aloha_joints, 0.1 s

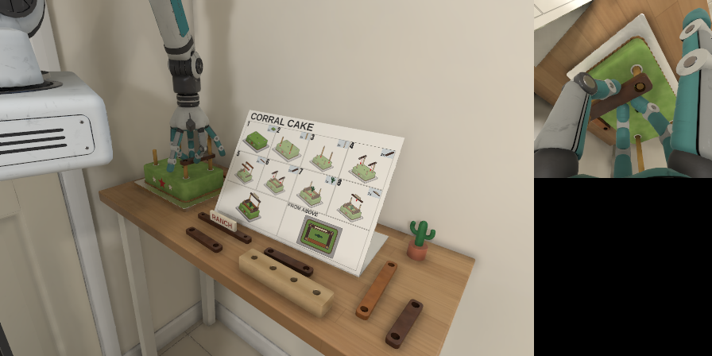R joints -44 44 107 0 29 -63, 426 353 948, 1 0 -100, -29 96 0, 21, tips 0 -18 146, 96 -32 142, 11 15 145, -11 15 146, -89 -29 145. Torso joints 841. Base. Camera 118 -485 1257, 52 76 -39, 83 -55 3
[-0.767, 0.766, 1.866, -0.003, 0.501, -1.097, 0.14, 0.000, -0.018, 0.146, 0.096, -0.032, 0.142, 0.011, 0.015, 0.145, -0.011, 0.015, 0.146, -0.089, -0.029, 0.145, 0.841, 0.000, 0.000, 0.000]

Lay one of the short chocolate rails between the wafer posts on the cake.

[-0.767, 0.814, 1.849, -0.004, 0.470, -1.095, 0.04, 0.000, -0.007, 0.139, 0.096, -0.031, 0.142, 0.006, 0.007, 0.140, -0.007, 0.007, 0.141, -0.089, -0.029, 0.145, 0.841, 0.000, 0.000, 0.000]
